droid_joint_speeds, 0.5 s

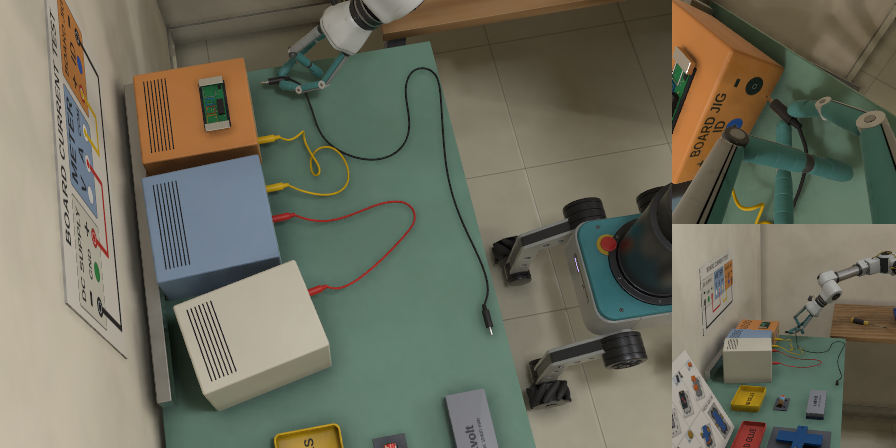R joints 106 62 -108 102 -124 49 55, 720 -301 45, 69 0 -73, -73 0 -69, 37, tips 0 53 155, 10 5 201, -10 5 201. Torso joints 253. Camera 719 504 1351, -4 -37 -93, -99 15 -2

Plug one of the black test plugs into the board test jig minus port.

[-0.02, -0.07, 0.01, -0.14, 0.07, -0.05, -0.10, 0.87, 0.000, 0.000, 0.000, 0.000, 0.000, 0.000, 0.000, 0.000, 0.000, 0.000]
